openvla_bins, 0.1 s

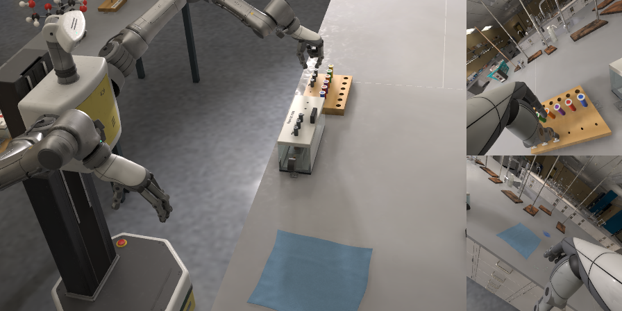R -206 113 1323, 9 78 61, 95 11 -28, 104, tips 9 -10 133, 25 112 135, 7 113 135, -11 113 131. L 275 -320 2086, 9 79 61, -99 4 10, 12, tips 15 -31 134, 16 -71 136, 7 -46 80, -11 -44 71. Base. Camera 1184, -9 -78 -61

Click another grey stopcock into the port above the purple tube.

128 128 128 128 128 128 255 128 128 128 128 128 128 128 128 128 128 128 128 131 138 141 128 128 128 27 128 128 128 128 128 128 128 128 128 128 128 128 128 128 128
